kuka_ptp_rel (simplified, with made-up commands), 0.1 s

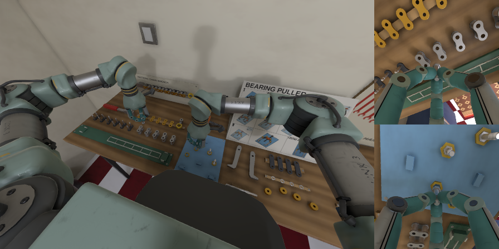R joints 89 1 -99 94 -121 97 80, 428 90 61, -2 1 -100, -96 26 3, 3, tips 0 -10 145, 9 5 146, -7 4 146. L joints 83 69 -80 112 -130 115 -85, 441 380 122, 0 0 -100, 0 -100 0, 3, tips 0 9 146, 8 -4 146, -8 -5 146. Torso joints 331. Base. Head 19 48. Camera 115 29 564, 62 22 -76, 33 -94 0

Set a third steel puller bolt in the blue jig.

R: PTP_REL {A1 -0.56, A2 0.28, A3 0.51, A4 -0.27, A5 0.03, A6 0.14, A7 1.85}
R: GRIP(0.0)
L: GRIP(0.0)
